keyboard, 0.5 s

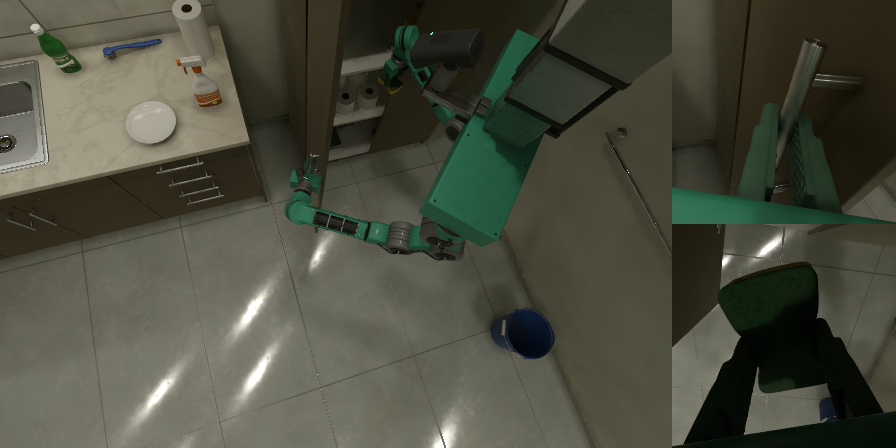R 345 1273 995, 0 100 1, 78 0 62, 46. L 14 1257 621, 19 16 97, 98 0 -19, 12. Base. Camera 1392, 8 96 27, 100 -9 0

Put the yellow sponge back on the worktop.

R> x2 L> x11
